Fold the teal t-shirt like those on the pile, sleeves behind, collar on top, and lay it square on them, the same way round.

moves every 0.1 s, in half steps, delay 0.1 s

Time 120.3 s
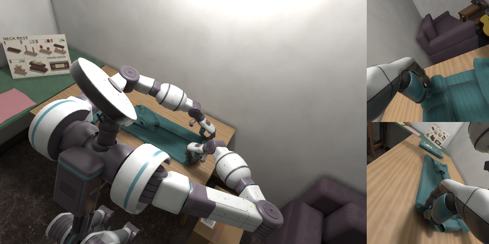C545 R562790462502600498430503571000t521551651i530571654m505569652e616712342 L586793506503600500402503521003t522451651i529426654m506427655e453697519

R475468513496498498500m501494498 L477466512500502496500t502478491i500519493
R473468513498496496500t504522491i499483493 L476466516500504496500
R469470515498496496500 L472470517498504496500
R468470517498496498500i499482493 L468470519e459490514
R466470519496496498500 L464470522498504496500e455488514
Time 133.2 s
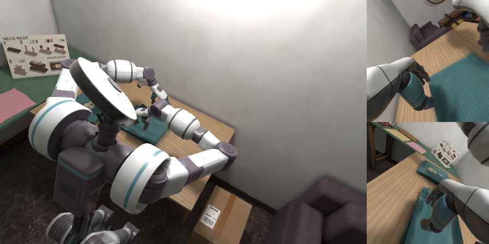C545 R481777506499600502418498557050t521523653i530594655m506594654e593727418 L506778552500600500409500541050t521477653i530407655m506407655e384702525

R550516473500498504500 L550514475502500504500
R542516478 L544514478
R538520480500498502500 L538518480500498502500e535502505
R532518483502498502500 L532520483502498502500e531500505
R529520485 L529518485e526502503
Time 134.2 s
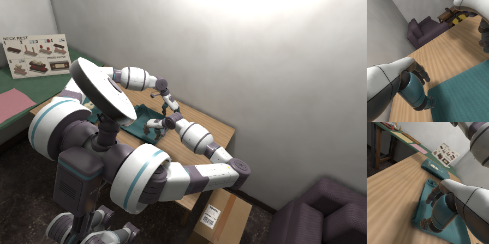C545 R498787496495600504417493556050t521523653i530594655m506594654e602729400 L524788543495600502409495541050t521477653i530407655m506407655e400705526

R506520497 L506520497
R504518500 L504518498
R502514500 L502516500
R500510500 L500510500
R500504500
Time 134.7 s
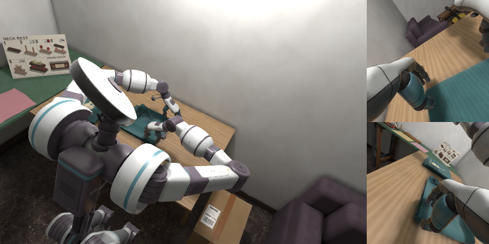C545 R499792496495600504417493556050t521523653i530594655m506594654e601731399 L525793543495600502409495541050t521477653i530407655m506407655e401708526

hold
hold
R500502500 L500502500
R502506500 L500506500
R502508500 L500510500
R500510500 L502510500
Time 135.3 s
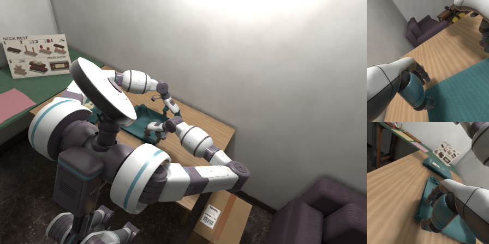C545 R499793496495600504417493556050t521523653i530594655m506594654e601732399 L525794543495600502409495541050t521477653i530407655m506407655e401708526

R500510500 L502510500
R500510500 L500510498
R502508500 L500510498
R500508500 L500510498e504498502
R502508500500500502500 L500512500
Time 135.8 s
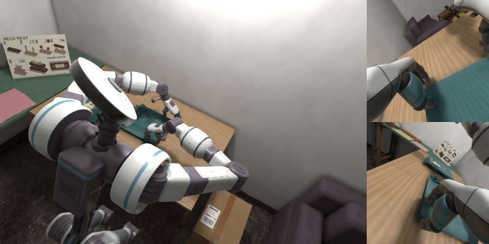C545 R499795496495600504417493556050t521523653i530594655m506594654e601733398 L525797542495600502409495540050t521477653i530407655m506407655e402709526

R502510500 L500510500
R502510500 L502510498
R500510498 L502510498
R500510498 L500510500
R502510500e500496502 L500510500
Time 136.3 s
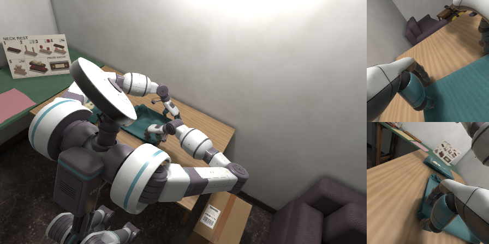C545 R499798495494600504417493556050t521523653i530594655m506594654e601734398 L525800542495600502409495541050t521477653i530407655m506407655e402711525

R502510500 L500510500
R502510500 L500512500
R500508500 L500508500
Ri500499500
L500500500
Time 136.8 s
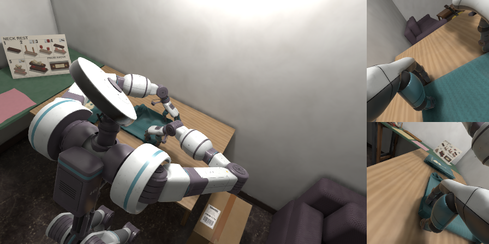C545 R500800496494600504417493556050t521523653i530594655m506594654e601734398 L525802542495600502409495541050t521477653i530407655m506407655e403712525

Rm500499500 L498502500500498500500
hold
hold
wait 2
R500502500
R500504500 L500502500
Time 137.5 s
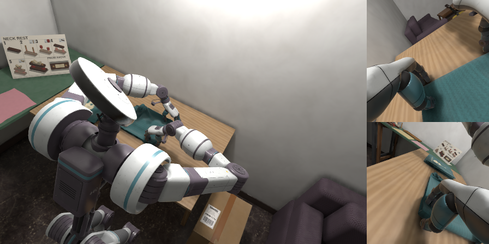C545 R500800496494600504417493556049t521523653i530593655m506593654e601734398 L525802542495600502408495540050t521477653i530407655m506407655e402712525

L500504500
R500502500 L500504500
R500504500 L500504500
Ri500500499
L500504500
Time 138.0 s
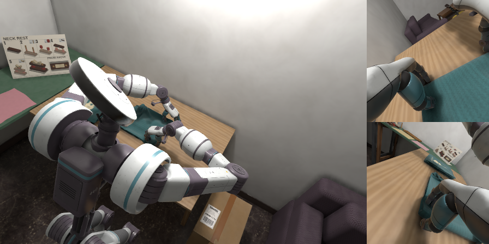C545 R500801496494600504417492556049t521523653i530593654m506593654e600734398 L525803542495600502408495540050t521477653i530407655m506407655e403712525

R500504500
Rm500501500 L500504500
hold
Ri500500501 L500504502500500500500
hold
hold
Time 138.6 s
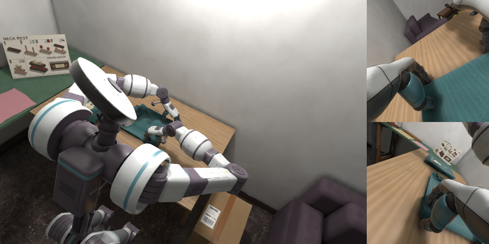C545 R499801495494600504417492556049t521523653i530593655m506593654e600734397 L525803542495600503408494540050t521477653i530407655m506407655e403712525

hold
Rt500502500i500498500m500498500
R500504500t500504500i500497500m500499500 L500504500t500495500i500503500m500502500
Rt500501500i500499500 Lt500499500i500501500
Rt500501500i500498500 Lt500497500i500501500
R500506502t500508499i500494499m500497500 L498504500t501490498i500505499m500503499
Rt501517497i500488498m500494499 Lt500497500i500503500m500503500
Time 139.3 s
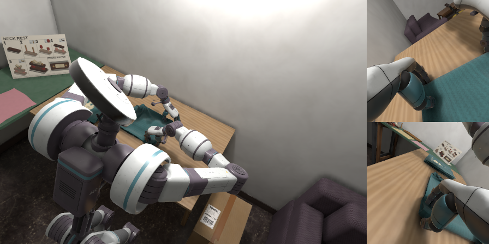C545 R499801496493600504417492556046t521526653i530591655m506592654e600735398 L525803542495600503408494540047t521476653i530409654m506409655e403712525

R498504502t502525494i500482496m500491498 L496504502t500496500i500504500m500505500
R498504502t502522494i500483496m500491498 L496504502i500501500m500501500
R498504502t501515496i500487497m500492499 L496504502t501486498i500508499m500504499
R496504502t501508498m500494500 L496504502t502476494i500515497m500507498
R496504502t501510497i499490498m500493500 L496506502t502474493i500516496m500509498
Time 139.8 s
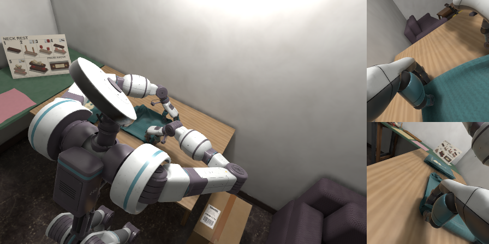C545 R499801496493600504417492556011t523548649i530576652m506582652e600735398 L524803543495600503408494540030t522466652i530417654m506414654e402712525

R496506502t501510497 L496504502t502480494i499513496m500509498
R498506502t501512496i500490497m500494499 L496502502t501487496i499509498m500507499
R498504502i500490498 L496504502t501488496i500510498m500506499
R496504502t502516495i500488497m501494499 Lt501487495i500511497m500506499
R496506502t502517494i500487496m501494498 L496504502t501485495i500513496m500506499
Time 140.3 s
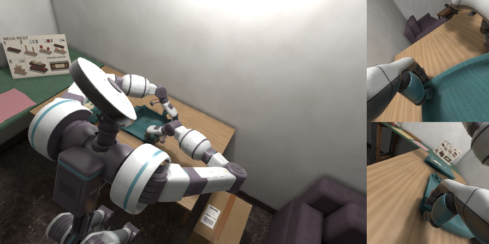C545 R498801497494600504417492556009t522547650i530574653m506577653e599735399 L523803543495600502408495540006t523451649i530426653m506424652e401712525

R496506502t502518493i500487495m500493498 L494504503m501506499
R496506502t502519493i500486495m500493498 L494506503t502484494i500514496m501506498
R496506502 L494506503t502483494m500507498
R496506502 L494506503
R496504502i499486495m500494498 L494506503t501482494i499515495m500507498
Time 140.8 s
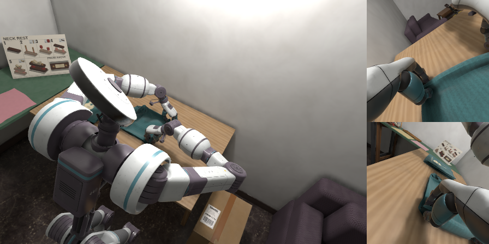C545 R497801497494600504417492556007t522547651i530573653m506575653e599735400 L522803543495600502408495540005t523451650i530426653m506426653e400713525

R494504503 L494506503m501507497
R494506503500498500500t503520493 L492506505t501481492i499516494m501508497
R496506504 Lt501481492
R496504504i499485495m501494498 L494506503
hold
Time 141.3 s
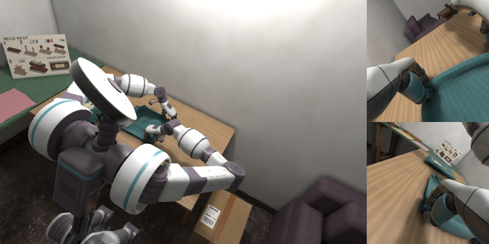C545 R496801498494600504417492555006t522547651i530573653m506575653e598736401 L521803544495600502408495540004t523451651i529426654m506426653e399713525

R498506500t503520492m500493498 L496508502
Rt503521492 Li500517494
hold
Ri500484494
Rm501493498 Lm500508497
hold
Rt503522492
R498500502 L498502502t501480492
R498490502498500498500m500493497 L496490502
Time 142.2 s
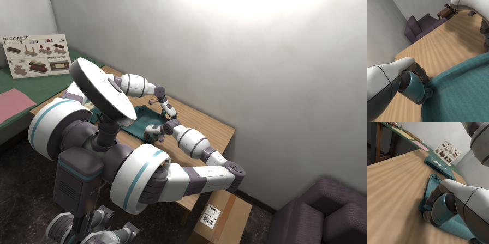C545 R496800498494600504417492555006t521547651i529573654m506574654e598736401 L521803544495600502408495540004t523451651i530427654m506427654e399713525

R496480500498500496500 L496480502500502498500
R496472500497500494500 L496472502498502496500
R494466503495500494500i500483494m500492497 L496466500
R494462503495500494500 L496462502498500496500
R494460503495500494500 L496458504
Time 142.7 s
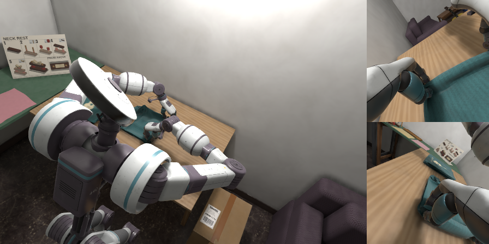C545 R495794498497600502417497555006t522547652i530572654m506574654e598732405 L520796544497600501409497541004t523451651i530427654m506427654e396710525

R494458505495498494500t503523491 L494458505498502496500e484480504
R492454505495498492500 L492454505498502496500e484478504
R488454505495498492500 L490456503498502496500e482482502
R486452505495500492500 L490452505498500496500
R486454505495500492500 L489452507498500496500
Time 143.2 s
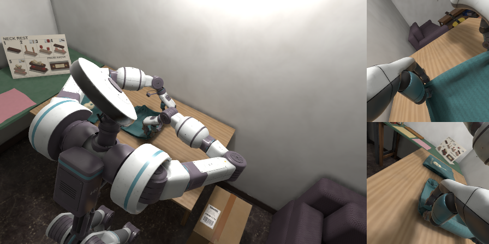C545 R493782499503600498416504554006t522547652i530572654m506573654e597725413 L518784546501600500409501542004t523451651i530427654m506427654e391705525

R487454507495500492500e490464539 L487452507498502496500
R485452510495498492500 L485454508498502496500
R483452510493498493500 L485454510498500496500
R481454510493500493500 L483454510498500496500
R483456510495500492500i499483494 L483454510498502496500e482480500
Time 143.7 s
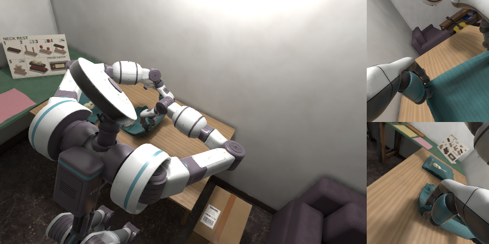C545 R489769501510599493416512553006t522546652i530572654m506573654e594716423 L515772548505600498409505542004t523451651i530427654m506427654e385702525

R481458508495498492500 L483456510
R481460510495498492500m500492497 L483460510498502498500m501508497
R481462510495500492500t503524491 L483462510498502496500
R481464510497500492500 L483464512
R481466510497500492500t503525490i500483493 L483466510498500498500i499517494
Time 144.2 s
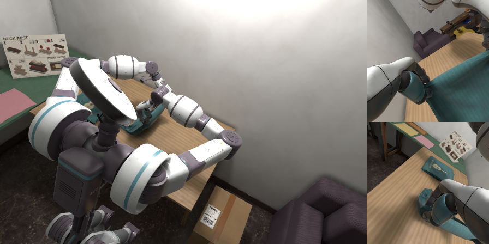C545 R485759504517598489417520552006t522546652i529571654m505573654e589709433 L510761550508600496410509543004t523451651i530427654m506427654e381698525

R485470508495500494500m501492497e483470528 L485470508
R485474508496500496500 L487476507500500498500
R490482505 L490482505t502479492
R494494503500500498500
hold
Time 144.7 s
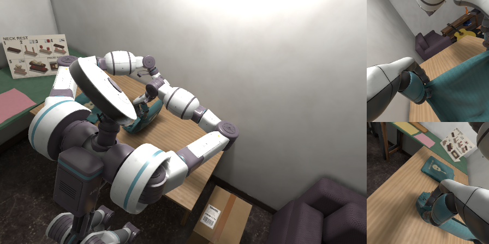C545 R481752505521597487418524551006t522546652i529571654m506572654e585704439 L507754552509599496410510543004t523452651i529427654m506427654e378696524

Li500518493m500508496
hold
Lt502478491
Lm500508497
hold
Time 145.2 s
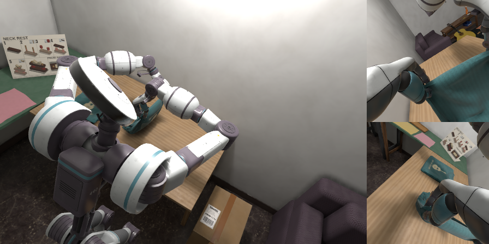C545 R481752505521597487418525552006t522546652i529571654m506572654e585704439 L507754552509600496410510543004t523452651i529427654m506428654e378696524

hold
hold
hold
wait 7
R494490503 L494490503
R488482505498500498500 L489482507498500498500e492488499
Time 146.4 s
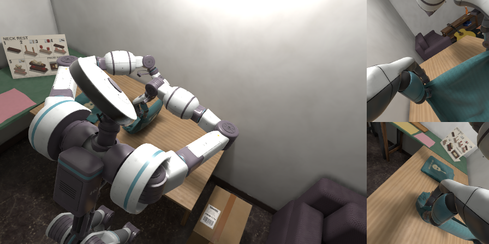C545 R481752506521597487418525552006t522546652i529571654m506572654e585704439 L506753552509600496410510543004t523452651i529427654m505428654e378696524

R485476508498498496500 L485476510
R481476510497498494500 L483476510500502498500
R481472510 L481472508
R481468512498500496500 L481468510
R481466510497500494500 L481466510498500498500
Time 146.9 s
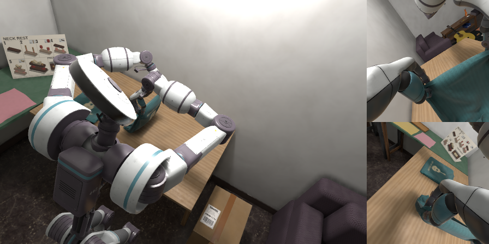C545 R476744508524596485418529550006t522546652i529571654m506572654e580698445 L502746555510599495411511544004t523452651i529427654m505428654e375693523

R479466510497500494500 L479466510
R477464512495500494500 L479464510
R477460512495500494500 L481460512500502498500e490482499
R479460510497500494500e472462525 L479460512e490480499
R481460510497500494500 L479460510e488484497
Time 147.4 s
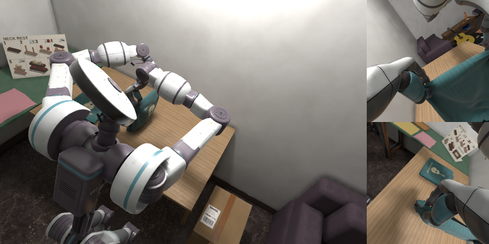C545 R471735511529594482420534549006t522546652i529571654m506572654e572691452 L496737558512599494411513544004t523452651i529427654m505428654e371690523

R481458510497500494500t503526490 L481456508498500498500e490484497
R481458510497500494500 L481460508
R483456510497500494500 L483456510
R483458510497500494500 L485460510500500498500
R485460510495500494500 L487458509
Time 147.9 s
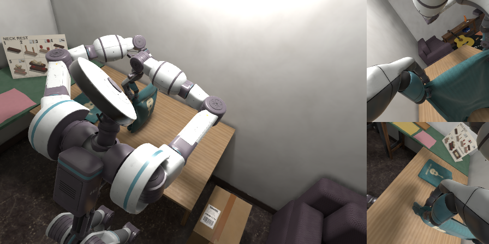C545 R466723514534592480422540548005t522546652i529571654m506572654e565682458 L492725560514599493412515544004t523452651i529427654m505428654e369686522

R485460508 L487458507
R487460507498500496500 L486460505498500500500
R488460505497500494500 L488462505498500498500e498482500
R490462505497500494500 L490464505
R490466505498500496500 L490464505
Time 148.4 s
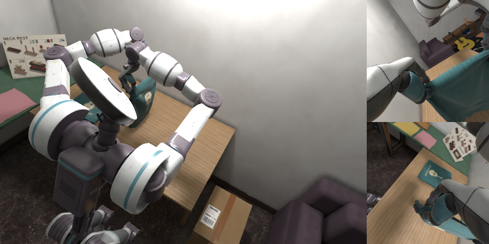C545 R463713515537590477424544547005t522546652i529571654m506572654e559674461 L489715562515599492412517544004t523452651i529427654m505428654e367683522

R492470505498500496500e481470508 L492468505
R492470505 L494470505500502498500
R494474503500500496500 L494474503
R496478502 L496478502
L498486500
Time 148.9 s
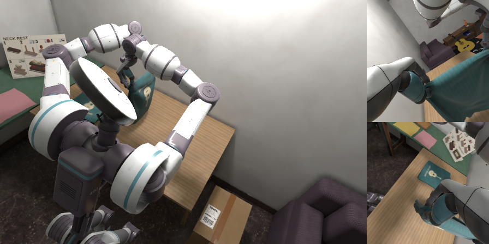C545 R461705516540588476425547547005t522546652i529571654m506572654e555668463 L487707563516598492412518545004t523452651i529427654m505428654e368681522

hold
R500500500 L500500500
hold
hold
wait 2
R500500498498500500500
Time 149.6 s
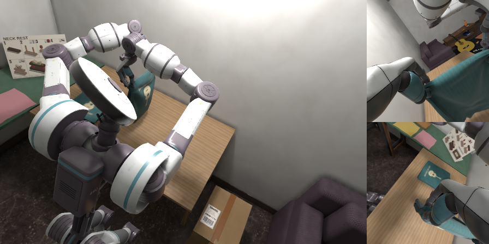C545 R461705516540588476425547547005t522546652i529571654m506572654e554668463 L487707563516598492412517545004t523451651i529427654m505428654e368680522

hold
R500500500
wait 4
B500501500
B500504501
B500508501
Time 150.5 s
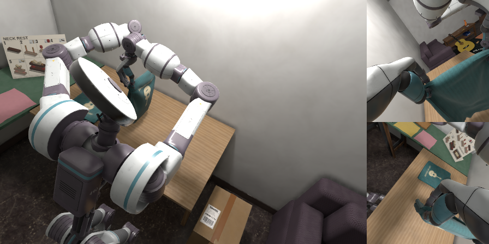C545 R461705516540588475425547546005t522546652i529571654m506572654e554668464 L487707563515598492412517545004t523451651i529427654m505428654e367680522

B500512502
B499516502
B499519503
B499522503
B499525503
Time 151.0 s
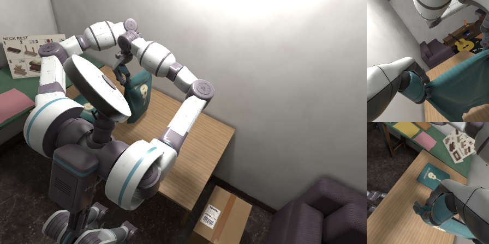C545 R453705520540588475424547546005t522546652i529571654m506572654e545668468 L478707567515598492412517544004t523451651i529427654m505428654e358680525

B499528504
B499531504
B499533505
B499535505
B499536505
